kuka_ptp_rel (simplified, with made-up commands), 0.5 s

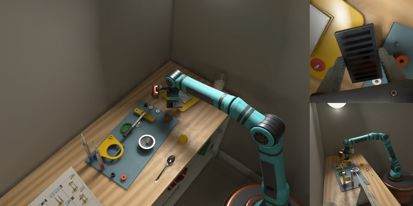R joints -17 19 81 -5 80 -42, 819 213 90, 1 -8 -100, -87 50 -5, 57. Base. Camera -30 823 1347, 56 -31 -77, -49 -87 0

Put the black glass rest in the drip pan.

PTP_REL {A1 7.49, A2 3.55, A3 -3.04, A4 4.44, A5 -0.91, A6 26.87}
GRIP(44.1)
